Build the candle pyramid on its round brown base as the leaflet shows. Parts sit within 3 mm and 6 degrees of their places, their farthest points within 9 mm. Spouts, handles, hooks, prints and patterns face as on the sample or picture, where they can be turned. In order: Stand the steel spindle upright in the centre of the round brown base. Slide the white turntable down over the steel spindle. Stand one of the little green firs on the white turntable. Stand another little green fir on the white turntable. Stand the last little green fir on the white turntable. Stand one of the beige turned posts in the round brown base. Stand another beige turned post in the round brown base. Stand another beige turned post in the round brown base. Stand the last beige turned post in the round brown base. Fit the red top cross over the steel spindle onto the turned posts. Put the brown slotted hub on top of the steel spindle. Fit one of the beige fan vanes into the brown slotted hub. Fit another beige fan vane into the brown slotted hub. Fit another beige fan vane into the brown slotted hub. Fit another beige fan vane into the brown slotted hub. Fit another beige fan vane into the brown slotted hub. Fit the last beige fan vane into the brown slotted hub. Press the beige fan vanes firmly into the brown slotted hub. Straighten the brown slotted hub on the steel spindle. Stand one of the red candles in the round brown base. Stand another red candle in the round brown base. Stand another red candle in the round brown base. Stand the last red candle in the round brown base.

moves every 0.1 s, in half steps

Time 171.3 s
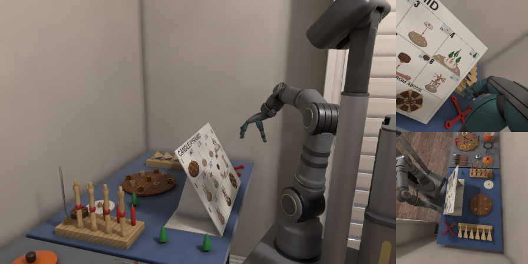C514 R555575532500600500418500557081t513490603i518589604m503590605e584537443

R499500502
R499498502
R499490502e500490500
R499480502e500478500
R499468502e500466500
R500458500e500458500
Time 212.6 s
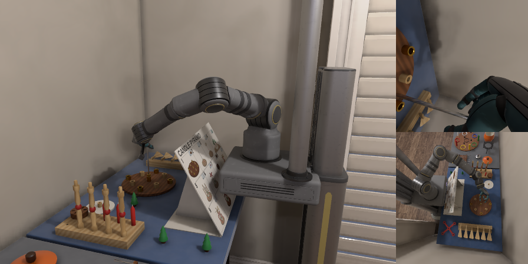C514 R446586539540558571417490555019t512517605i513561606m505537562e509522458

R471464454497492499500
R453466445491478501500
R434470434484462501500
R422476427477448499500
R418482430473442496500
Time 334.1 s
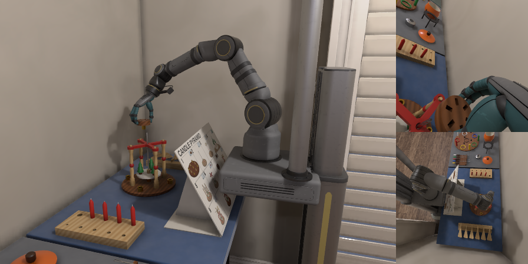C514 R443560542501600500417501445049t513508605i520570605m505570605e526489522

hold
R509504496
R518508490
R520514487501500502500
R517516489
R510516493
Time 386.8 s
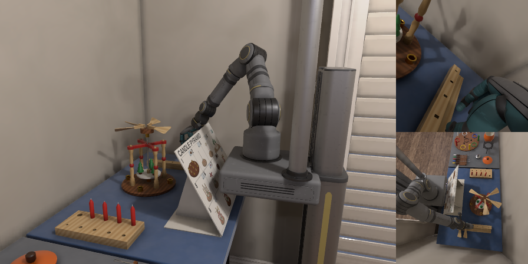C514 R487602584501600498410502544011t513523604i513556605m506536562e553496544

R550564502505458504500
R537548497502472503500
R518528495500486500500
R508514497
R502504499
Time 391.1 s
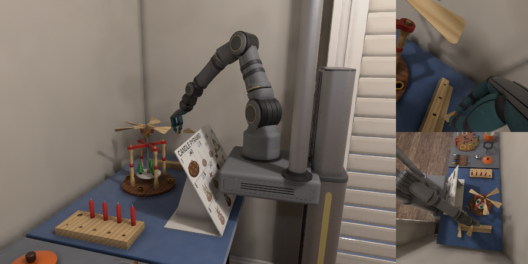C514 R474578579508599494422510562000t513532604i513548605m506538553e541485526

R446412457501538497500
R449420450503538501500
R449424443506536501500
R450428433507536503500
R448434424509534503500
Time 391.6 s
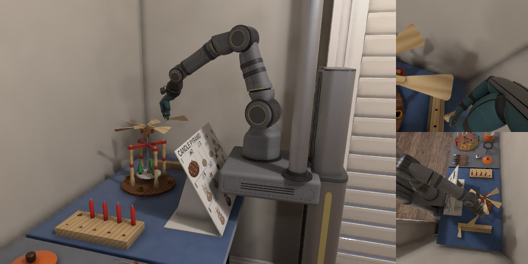C514 R463560567506600495443507582000t513532604i513548605m506538553e538481511

R447444408512534504500
R447456396515534504500
R451484396512530504500
R460510406508524502500
R472526434503516501500
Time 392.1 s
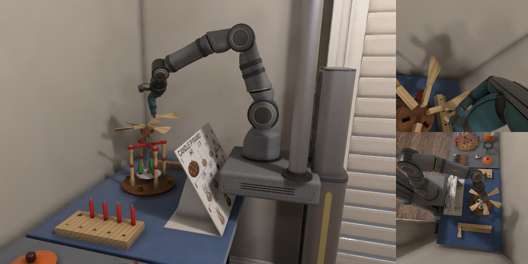C514 R452555545504600503463498593000t513532604i513548605m506538553e535481504

R485530464500510500500
R495522486
R499510496500502500500
hold
hold
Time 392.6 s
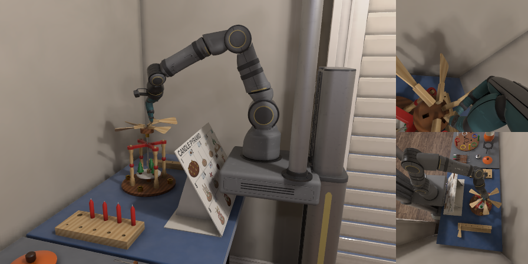C514 R451558541504600504466498594000t513532604i513548605m506538553e532482503

hold
R498504504498502494500
R498508504499504488500
R496512505499506488500
R497512502499504491500
R498510501499502496500
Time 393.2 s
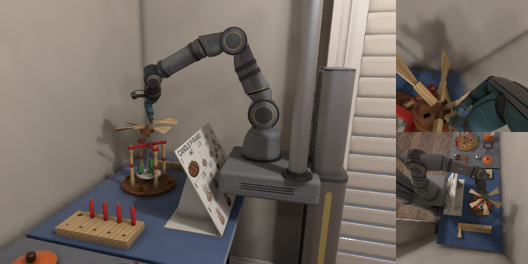C514 R450560542510599503469500595000t513532604i513548605m506538553e529483504

R501510502
R501508502
hold
hold
hold
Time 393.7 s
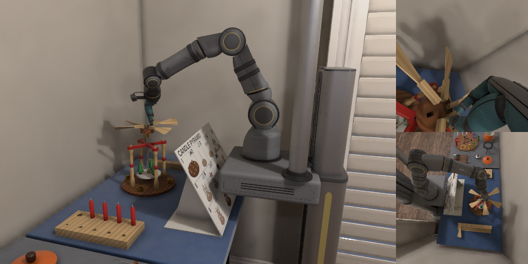C514 R451561542511599503469501595000t513532604i513548605m506538553e528484504

R501502502502500506500t502511496i502489496
R503504501502500513500t502512496i502488496
R504510499
R503516501
R501520502501500502500
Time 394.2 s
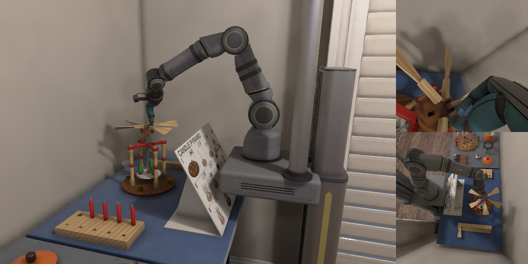C514 R451563542505600504469498595000t513533604i513548605m506538553e530483504

R499522503i502488495
hold
R498512501
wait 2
R498504501t501509497i501491497
R499502503500500500500t500503499i500497499
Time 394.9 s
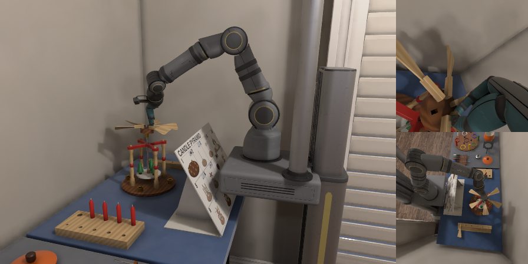C514 R451564542504600504469497595000t513533604i513548605m506538553e529483504

R499500503t500499500i500501500
Rt500499500i500501500
Rt501498500i500502500
Rt501498500i500502500
Rt501497500i500502500
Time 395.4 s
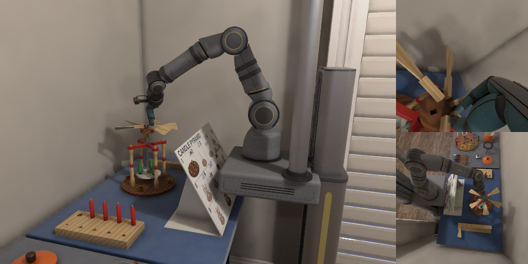C514 R451564542504600504469497595001t513531604i513550605m506538553e529483504

Rt500497500i500501500
hold
Rt500498500
hold
R500498500t500496500i500502500
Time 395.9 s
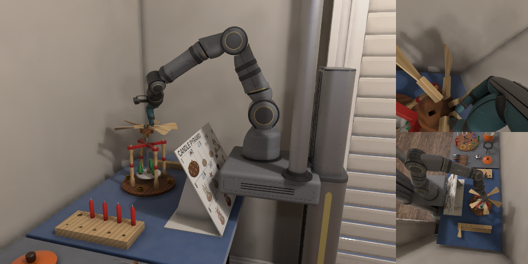C514 R451564542504600504469497595004t513528604i513551605m506538553e529483504

R500480500t499494500i499503500m500500502
R499460503t499493500i499504500m500499506
R504446524t500497500m500499505
R514450549500504500500m500498504
R537472576502520499500m500499503
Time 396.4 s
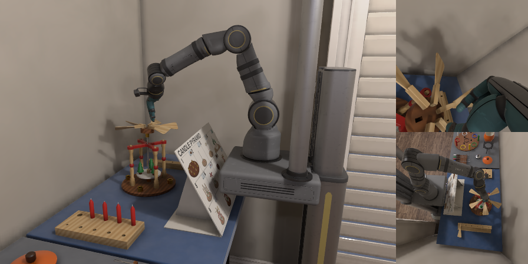C514 R452556545504600504469497595011t512522604i513555605m506536558e532482504

R558500589501538497500m500499503
R572526584501556494500t500501501
R572542574501564494500
R568548561501570494500m499501501
R565552553498570494500
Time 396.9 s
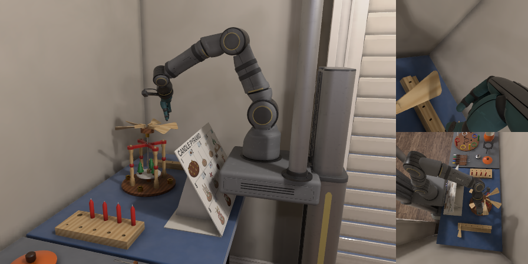C514 R467561563508600502510497599010t513523605i512556605m506535561e529483507

R559552544498570494500
R556554540498570494500m500501501
R552554535497570495500e455536537
R551554533496570493500m500501501e459538542
R551554533494568494500
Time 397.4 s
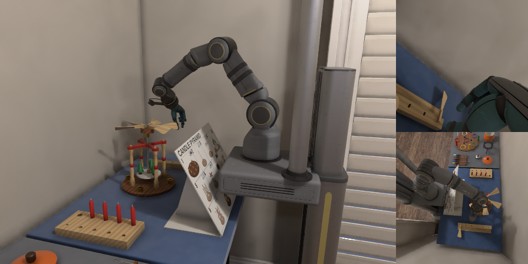C514 R480573572512599494561498579011t513523605i512556605m505536562e519491515

R551556528495568496500
R550558527493568497500
R551560526493570497500
R551562526493570497500
R555566523494570499500
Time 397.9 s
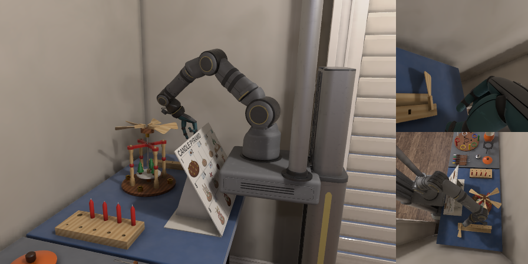C514 R491587577508598483594498535011t513523605i512556605m505537562e512502526

R555572521494568502500
R557578520494568502500
R557582517494564502500
R556582515494556502500
R543568510497542502500
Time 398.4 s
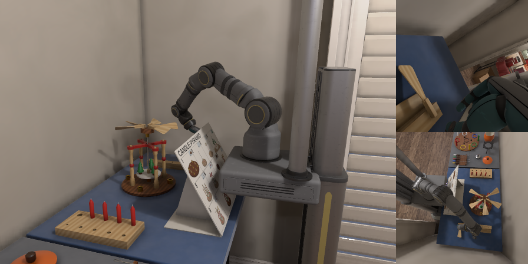C514 R504605581497597477599499484011t513523605i512556605m505537562e512514539

R528548505498526501500
R513526501498512501500
R504510499
hold
hold
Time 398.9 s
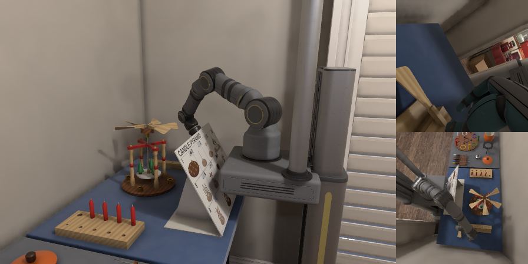C514 R507611582493597476596500472011t513523605i512556605m505537562e513518543

R497516492503500501500
R495532489
R495540486
R496534491
R498522494
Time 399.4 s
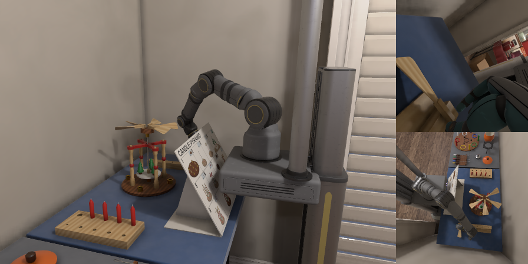C514 R507618580493597477596500472011t513523605i512556605m505537562e512521543

hold
hold
hold
Rt500504500i500498500
Rt500506500i500496500
R500500500t500506500
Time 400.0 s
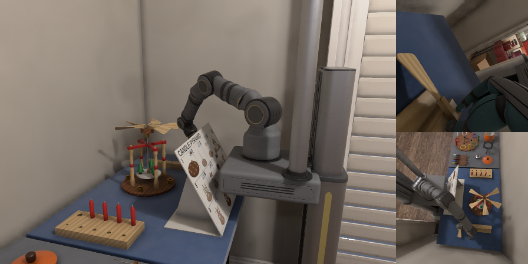C514 R506619580493597477596500472007t513526605i513554605m505537562e512521543

Rt500506500i501495500
Rt500506500i501495500
Rt500506499
Rt500506499i500495500
Rt500504499i500497499
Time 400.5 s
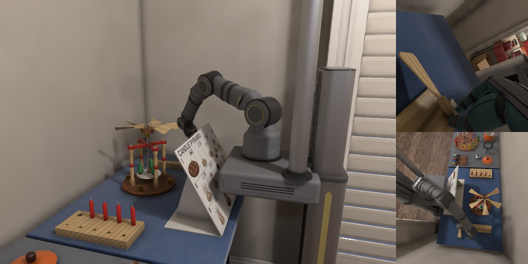C514 R506619580493597477596500472000t513532605i513550606m505537562e512521543

Rt501507497i501493497m500500498
Rt501509497i501492497m500500497
Rt501510497i502491497
Rm500500497
hold
Rm500500497
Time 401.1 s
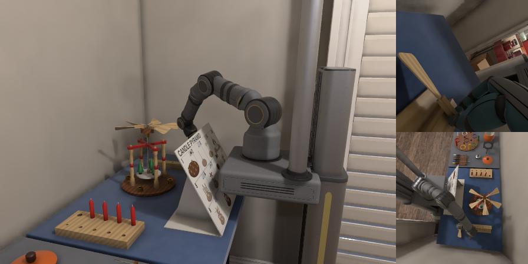C514 R506619580493597477596500472000t513533605i514549605m505537558e512521543

hold
hold
R500480500m500500498e510484500
R500456500500496500500
R492428498500482500500
R481410493500466500500m500500498
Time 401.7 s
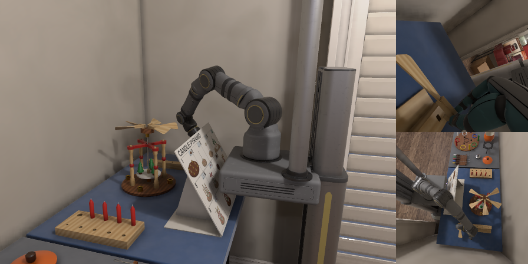C514 R506610579494597477598501479000t513533605i514549605m505537555e513516541

R472398490501450502500
R469392487501438502500
R467396486499432503500
R465402485498432501500
R467410486498432501500
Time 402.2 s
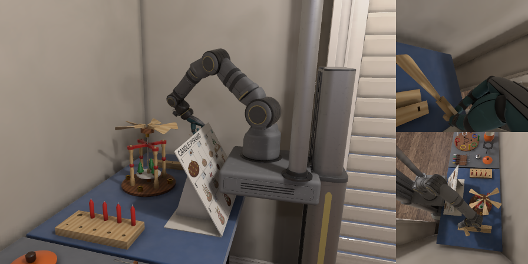C514 R499587576504597477596502527000t513533605i514549605m505537553e515500528

R468416485498432501500
R468420485498430501500
R467424484498430501500
R469428482498430501500
R468430481499432503500
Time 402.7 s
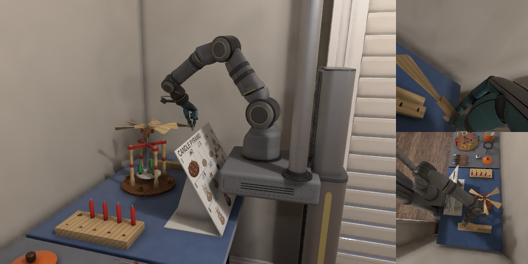C514 R492569573515597481567504574000t513533605i514549605m505537553e523489517

R468432481501432502500
R467434479501432502500
R464438479501432502500
R463440477501432502500
R460442474502432503500
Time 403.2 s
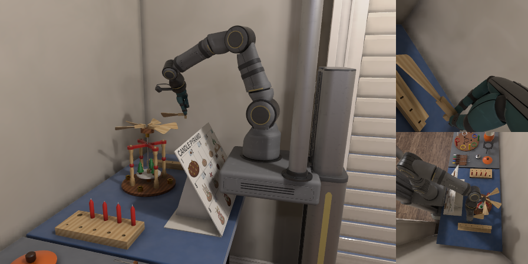C514 R484555568521598492519504598000t513533605i514549605m505537553e535481509

R461446471502432503500
R457450469502430503500
R455456465501430504500
R450462462502432506500
R446470457500432507500t502509497m500501499
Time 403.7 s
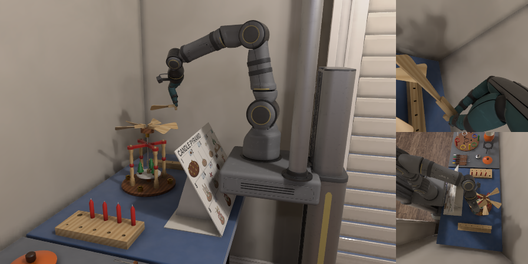C514 R474544560518598505465502594000t513533605i514549605m505537553e546478504

R444482453500432507500
R442492450500432507500
R440504447500432507500
R440516444498432508500
R437530443498430508500
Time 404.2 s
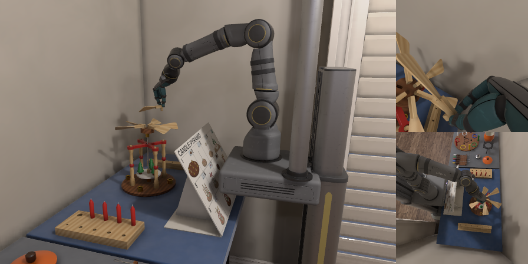C514 R460544548508599512421499562000t513533605i514549605m505538553e549478502

R436540442497432507500
R436550442497436507500
R442556447496444505500
R457552461498460504500
R473542477498476501500
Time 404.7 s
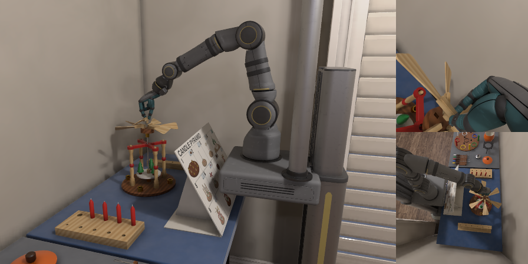C514 R447555537499599512403496523000t513533605i514549605m505538552e543479504

R488524489498488501500
R495510496
hold
hold
hold
R501504504499504503500
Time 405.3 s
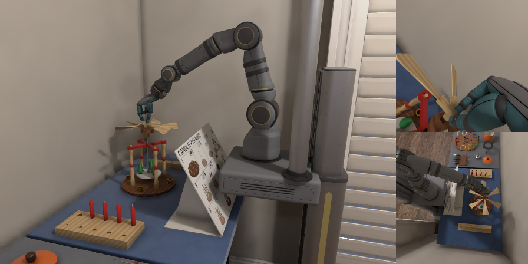C514 R446557536498599512402496520000t513533605i514549605m505538552e541479505

R503508508499508506500
R503510508497508507500
R502512506499506506500
R501514504
R501512502
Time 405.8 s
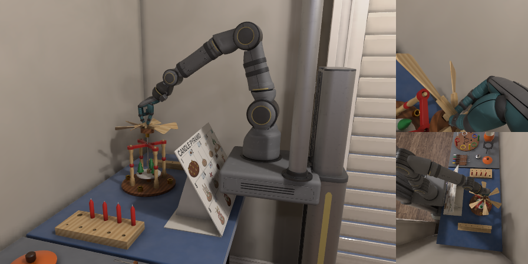C514 R447560537495599511403492524000t513533605i514549605m505538552e541479505

R499508503
hold
hold
R500500500
hold
hold
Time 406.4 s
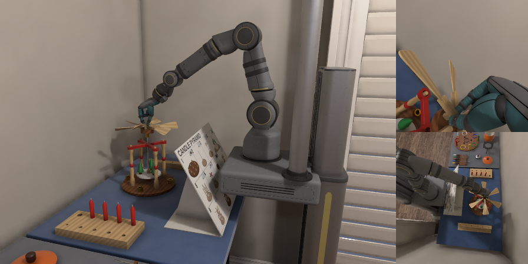C514 R447561537495599511403492525000t513533605i514549605m505538552e540479505

hold
R499502498508500497500t502512495i501488495
R498502497515500494500t502513495i501487495
R497504492519500492500
R497504495520500494500
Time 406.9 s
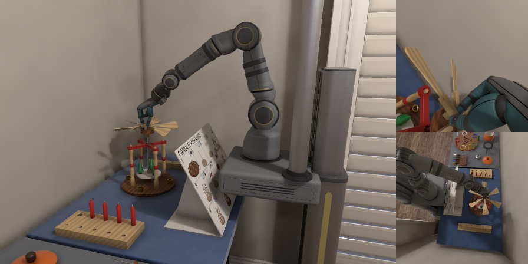C514 R446561536498598520403493524000t513533605i513548605m505538552e540479503

R498510497514500495500
R500516500
R501522502
R499524503
hold
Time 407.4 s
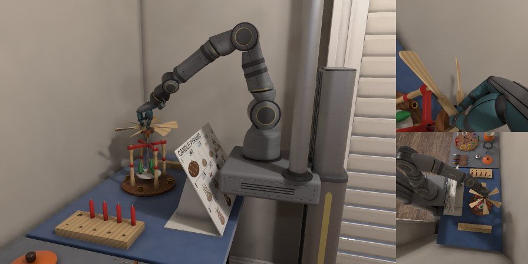C514 R446564535499597524403493524000t513533604i513548605m505538552e538480502

R501512504
hold
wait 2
R499504503t501507498i501493498
R501500502t501500500i500499500
R501500502500500500500t500499500i500501500
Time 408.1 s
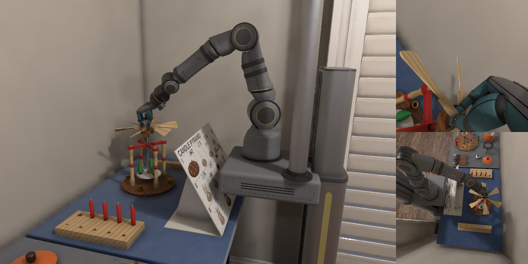C514 R446564535499597524403493524000t513533605i513549605m505538552e538480502

Rt500498500i500502500
Rt500498500i500502500
Rt500497500i500503500
Rt500495500i499504500
Rt500495500i499505500
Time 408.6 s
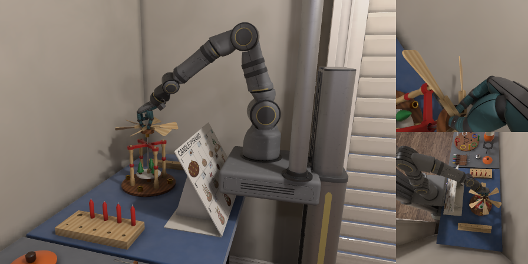C514 R446564535499597524403493523002t513530604i513552605m505538552e538480502

Rt500495500
Rt500495501i499504500
Rt500495501
Rt500491501i499506500m500500501
R499486498t500487500i499510500m500500502
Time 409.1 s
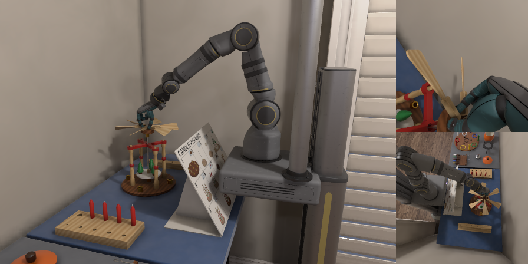C514 R446564535499597524403493523009t513525604i512556605m505538553e538480502

R499470496t500486500i500511500m500499506
R492458496498498501500t500489499i500508500m500500505
R486460500497496499500t500496500i501504500m500500505
R480466506492492498500t500503500i500496500m500500504
R481472511489486498500t500506501i500494501m500499504
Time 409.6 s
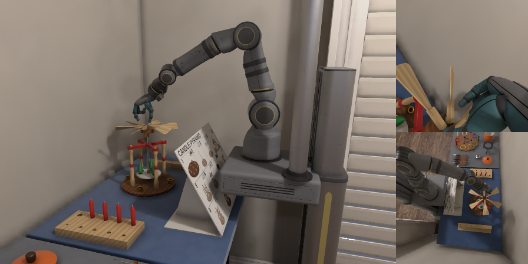C514 R444556535499598521402494521022t513516604i513563605m505537560e540479502

R481474515486482497500
R480476516486478497500i500497500
R477476523482472495500i500498500
R474476530479466495500
R479488541479460495500
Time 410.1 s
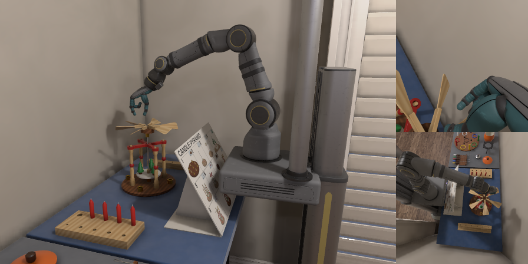C514 R439550539500600508400500501016t513519605i513559606m505536562e536481508

R491506547482456495500
R516530530486454497500
R541546504493456500500
R547544480497466502500
R538528474498478501500
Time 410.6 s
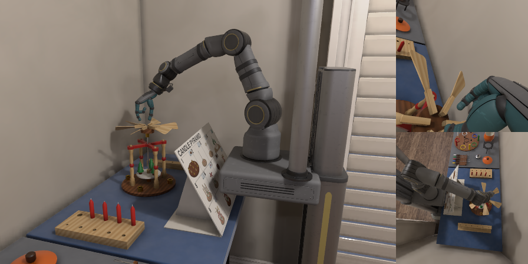C514 R445557542500600500405500469016t513520605i513559606m505536562e533484517

R519514482
hold
R502502499
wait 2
R501506504500498500500
R503514508
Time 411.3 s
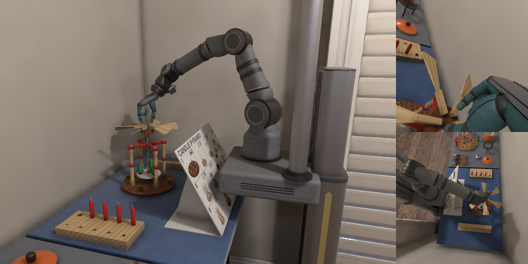C514 R446559540500600500406500467016t513520605i513559606m505536562e534483516

R502520506
R498520501500502500500
R498520497
R498522497501504497500
R498522497
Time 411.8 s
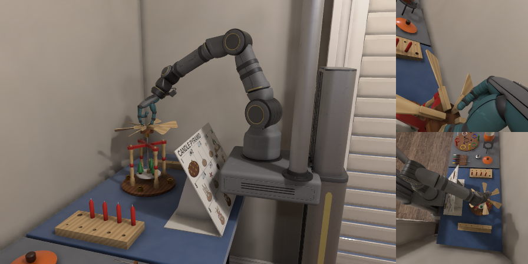C514 R446561540499600500406499467016t513519605i513559605m505537562e533484517

R499522498t500502500i500499500
R500522500499500498500
hold
hold
Rt500502499
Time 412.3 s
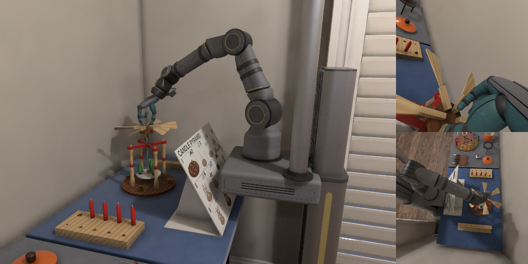C514 R446561540499600501405500468016t512519605i513559605m505537562e533484517

hold
R500528500
R500530500
hold
R498522501
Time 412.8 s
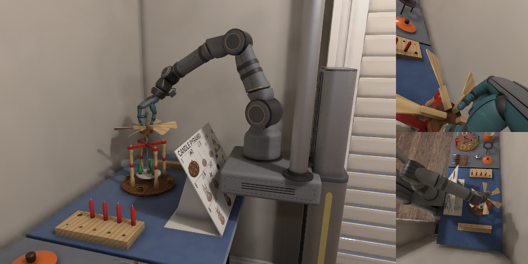C514 R446561540499600501405499468016t512520604i512559605m505537562e533484517

R498504501t501502501
R500490500499502498500i501498500
R501484502499506498500
R501482502500516500500
R501490502500528500500t500499500i499500500
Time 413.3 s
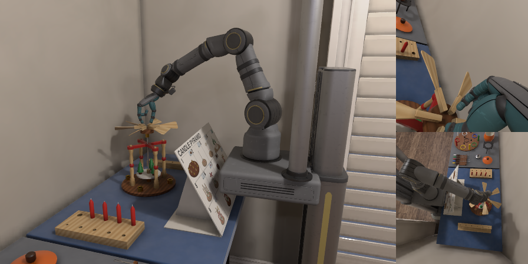C514 R446559540500600500404500474013t513521605i513558605m505537562e534483516

R501496502500542500500
R499498503500556500500
R499498503500564500500i500501500
R499500503500566500500
R501500502500566500500
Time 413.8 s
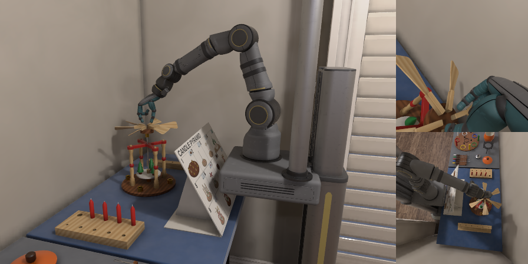C514 R446559540500600500402500518015t513520605i513559605m505537562e538481509

R502500503500568500500
R501498502500566500500
R499500503500562500500
R499500506500550500500
R499498506501536502500
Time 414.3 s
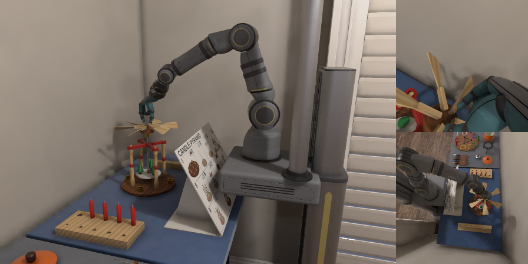C514 R447559541500600500420501560015t513520605i513559605m505537562e537480503

R501498504503522501500
R499500503502512499500
hold
hold
hold
